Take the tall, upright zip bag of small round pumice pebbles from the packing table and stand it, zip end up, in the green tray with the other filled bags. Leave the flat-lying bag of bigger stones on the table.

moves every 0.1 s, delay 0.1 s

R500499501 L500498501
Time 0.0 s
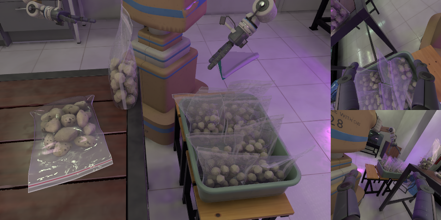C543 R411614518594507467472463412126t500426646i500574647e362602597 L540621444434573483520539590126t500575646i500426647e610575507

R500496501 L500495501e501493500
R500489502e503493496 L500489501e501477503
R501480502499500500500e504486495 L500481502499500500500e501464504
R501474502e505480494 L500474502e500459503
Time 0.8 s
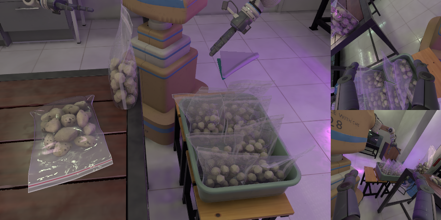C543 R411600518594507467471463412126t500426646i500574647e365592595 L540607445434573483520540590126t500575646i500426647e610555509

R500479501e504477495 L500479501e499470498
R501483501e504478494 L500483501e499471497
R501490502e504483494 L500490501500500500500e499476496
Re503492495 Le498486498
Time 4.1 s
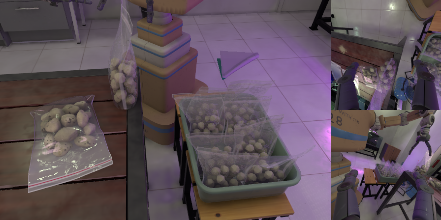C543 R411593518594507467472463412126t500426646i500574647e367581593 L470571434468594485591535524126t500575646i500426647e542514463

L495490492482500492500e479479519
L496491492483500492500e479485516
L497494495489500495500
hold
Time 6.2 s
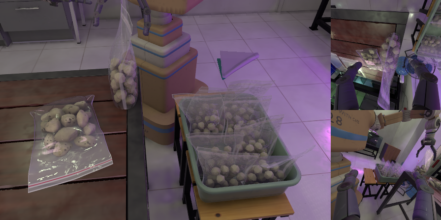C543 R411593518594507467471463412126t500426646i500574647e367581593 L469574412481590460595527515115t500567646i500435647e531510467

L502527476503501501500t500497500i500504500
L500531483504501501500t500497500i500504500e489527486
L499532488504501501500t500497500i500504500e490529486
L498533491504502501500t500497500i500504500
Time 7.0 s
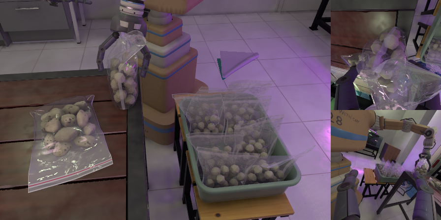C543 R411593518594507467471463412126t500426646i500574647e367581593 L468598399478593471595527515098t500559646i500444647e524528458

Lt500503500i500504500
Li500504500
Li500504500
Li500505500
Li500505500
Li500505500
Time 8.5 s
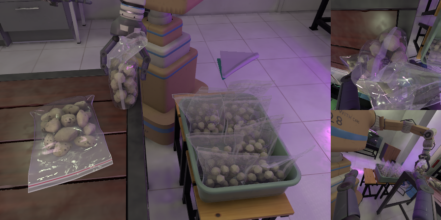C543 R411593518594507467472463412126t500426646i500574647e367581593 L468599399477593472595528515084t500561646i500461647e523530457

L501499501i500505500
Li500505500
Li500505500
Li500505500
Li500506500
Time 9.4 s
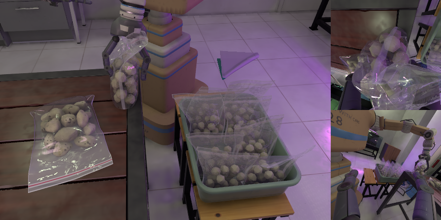C543 R411593518594507467472463412126t500426646i500574647e367581593 L468600398477593472595528515072t500561646i500473647e523530457

Li500507500
Li500507499
Li500507499
Li500507499
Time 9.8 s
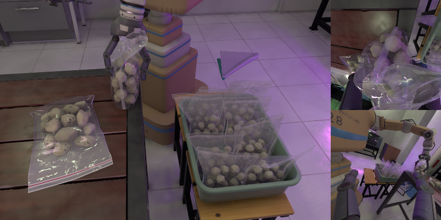C543 R411593518594507467472463412126t500426646i500574647e367581593 L468599398477593472595528515068t500561646i500477648e523530457

Li500507500
hold
Li500507499
Li500509499
hold
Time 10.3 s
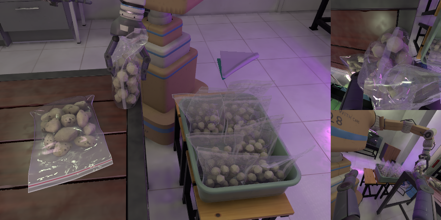C543 R411593518594507467472463412126t500426646i500574647e367581593 L468599398477593472595528515064t500562646i500482648e523530457

Lt500486500i500509497
Lt500475500i500522490
Lt500466498i500533482
Lt500466498i500538479
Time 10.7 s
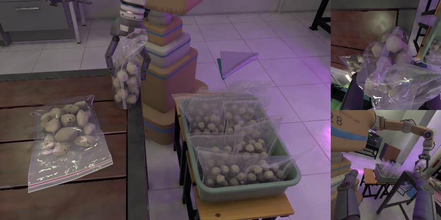C543 R411593518594507467472463412126t500426646i500574647e367581593 L468600398477593472595528515059t500557646i500482648e523530457

Lt500467497
hold
hold
hold
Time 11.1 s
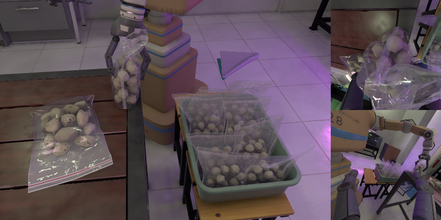C543 R411593518594507467472463412126t500426646i500574647e367581593 L468600398477593472595528515056t500555645i500483647e524530457

hold
hold
hold
hold
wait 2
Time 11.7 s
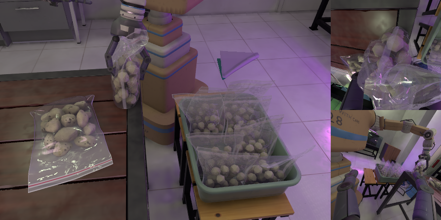C543 R411593518594507467472463412126t500426646i500574647e367581593 L468599398477593472595528515056t500555645i500483647e524530457

hold
hold
hold
hold
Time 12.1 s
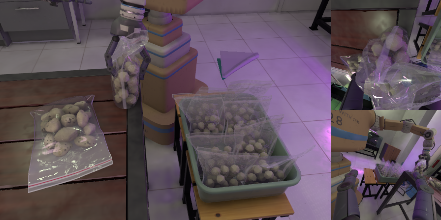C543 R411593518594507467472463412126t500426646i500574647e367581593 L468599398477593472595528515057t500555645i500482648e523530457

hold
hold
hold
hold
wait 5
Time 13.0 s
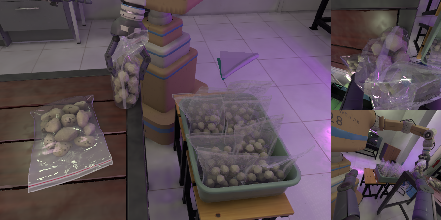C543 R411593518594507467472463412126t500426646i500574647e367581593 L468599398477593472595528515055t500555645i500483647e524530457

hold
L501499503
hold
hold
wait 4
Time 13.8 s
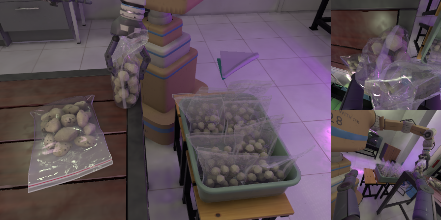C543 R411593518594507467472463412126t500426646i500574647e367581593 L468599399477593472595528515055t500554645i500483647e524530457

hold
hold
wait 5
L501493502500499499500
L501486502500498499500
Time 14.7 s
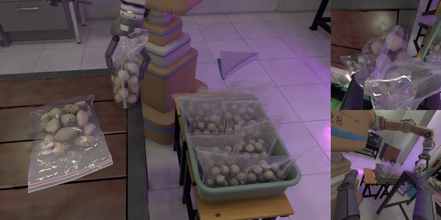C543 R411593518594507467472463412126t500426646i500574647e367581593 L468599399477593472595528515054t500554645i500483647e524530457

L501477502500496500500
L501472503500495500500t500473497i500533482
L501470502500495500500t500476496i500528484
L500473502500495500500i500527485
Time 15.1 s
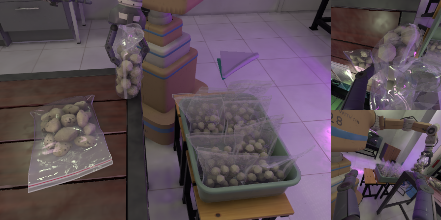C543 R411593518594507467472463412126t500426646i500574647e367581593 L468589399479593470593528522030t500544646i500497643e520525461

L501484503t500476496
Lt500475496i500525485
L502498502i500526484
hold
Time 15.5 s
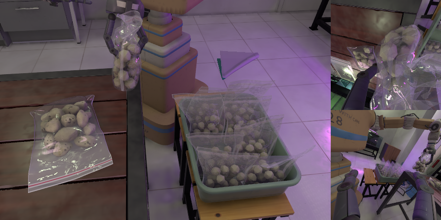C543 R411593518594507467472463412126t500426646i500574647e367581593 L468585399480593470593528524027t500542646i500498644e518524462

Lt500476495i500528483
Lt500476495
hold
Lt500476495i500528482
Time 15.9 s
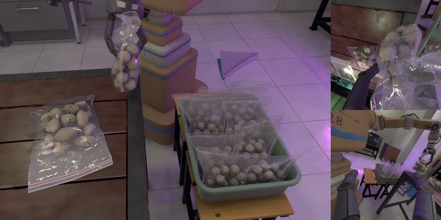C543 R411593518594507467472463412126t500426646i500574647e367581593 L468585399480593470593528524024t500540646i500499645e518524462

Lt500476494i500529481
Lt500475494
hold
Li500529480
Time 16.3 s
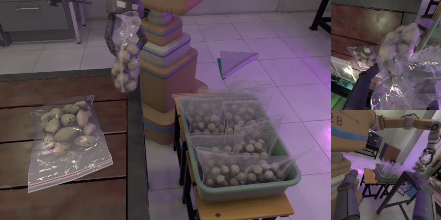C543 R411593518594507467472463412126t500426646i500574647e367581593 L468585398480593470593528524022t500538646i500500645e518524462

Li500530480
hold
Lt500476495
Lt500476494
L508499504500496499500t500476494i500529480
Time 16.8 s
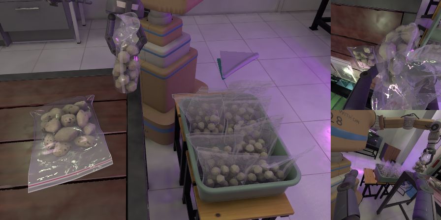C543 R411593518594507467472463412126t500426646i500574647e367581593 L468585399480593470593528524018t500537646i500502645e518524462

L518499505500490499500t500476494
L526499506500485500500i500526481
L532500506501482500500t500476494
L533498506501481500500
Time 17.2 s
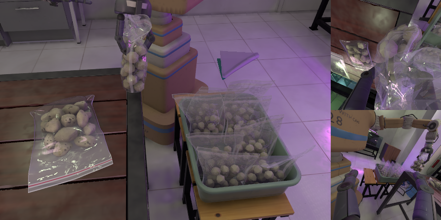C543 R411593518594507467472463412126t500426646i500574647e367581593 L476586400485593467588528538014t500535646i500504644e524523460

L533498506501480500500e516494501
L532499507501480500500e514493502
L534500507501480499500e512492503
L532500506501480499500t500478493e509495502
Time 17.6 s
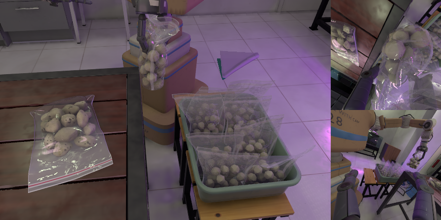C543 R411593518594507467472463412126t500426646i500574647e367581593 L491586402495593465572528564011t500533646i500505644e536520460

L532500505501479500500t500478493e508497501
L532501505501479500500i500524482e508496502
L531503505501479500500e507498501
L530505506501479500500i500523483e506502499
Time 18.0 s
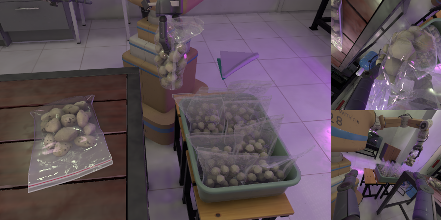C543 R411593518594507467472463412126t500426646i500574647e367581593 L503587403503594466553527580008t500532645i500507643e541518461

L529507505501480500500e506505498
L530510505500480500500i500521484
L532514505500480500500
L532519506501479500500t500481494
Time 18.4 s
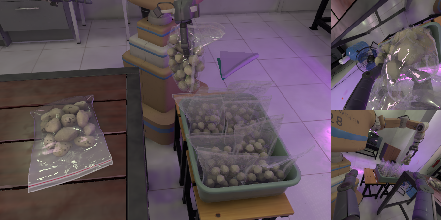C543 R411593518594507467472463412126t500426646i500574647e367581593 L517593404513594469526527593004t500529645i500509642e549521460

L531522505501478500500
L529524505501479500500
L530526505501479500500
L529525505500479501500
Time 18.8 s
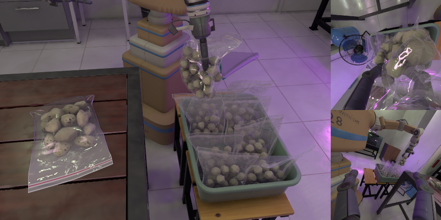C543 R411593518594507467472463412126t500426646i500574647e367581593 L530604406521595475499526597003t500528645i500509642e554527458

L528525505500479501500e508514496
L522519504500483501500t500483495e504510497
L516513503500487500500e501507498
L510507503500492500500
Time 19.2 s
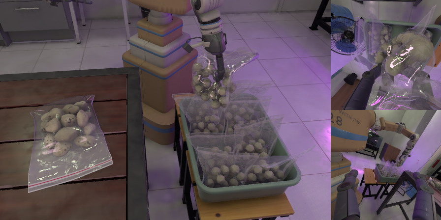C543 R411593518594507467472463412126t500426646i500574647e367581593 L540614407525595480476526594000t500526644i500509642e559532457

hold
hold
L500497501500498500500
L500497501
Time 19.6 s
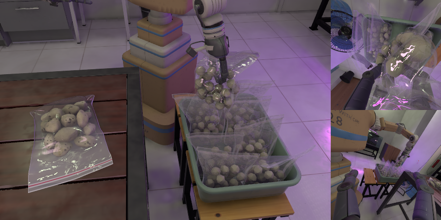C543 R411593518594507467472463412126t500426646i500574647e367581593 L542615407525595481474525593000t500526645i500509643e559533457

hold
hold
Lt500484494
L500497502499499501500
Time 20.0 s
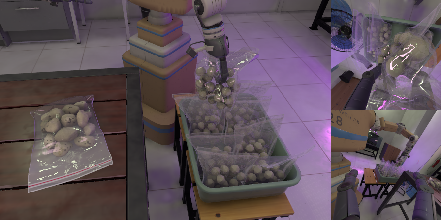C543 R411593518594507467472463412126t500426646i500574647e367581593 L542615407526595482474525593000t500525645i500509643e558533456

hold
hold
hold
hold
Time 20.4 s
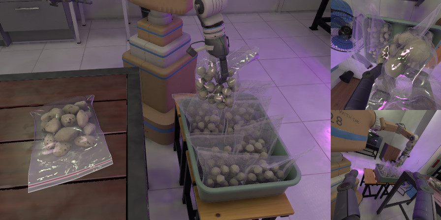C543 R411593518594507467472463412126t500426646i500574647e367581593 L542615407525595481473526593000t500525644i500509643e559533457

L500497501
hold
hold
hold
hold
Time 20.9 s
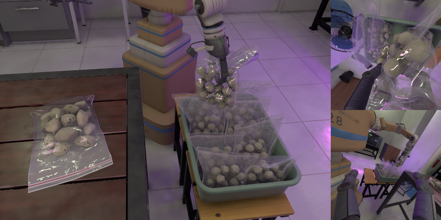C543 R411593518594507467472463412126t500426646i500574647e367581593 L542615407525595481473526593000t500525644i500509643e559533457

hold
hold
hold
hold
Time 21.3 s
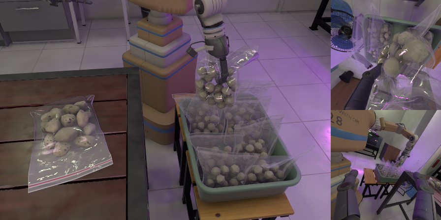C543 R411593518594507467472463412126t500426646i500574647e367581593 L542615407525595481473526593000t500525644i500509643e559533457

hold
hold
hold
hold
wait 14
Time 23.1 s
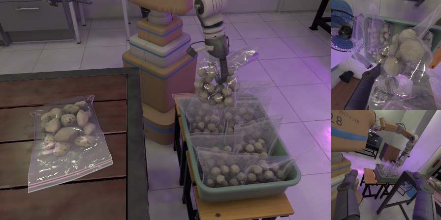C543 R411593518594507467472463412126t500426646i500574647e367581593 L542615407525595481473526593000t500525644i500509642e559533457

hold
L500497502500500500500
hold
hold
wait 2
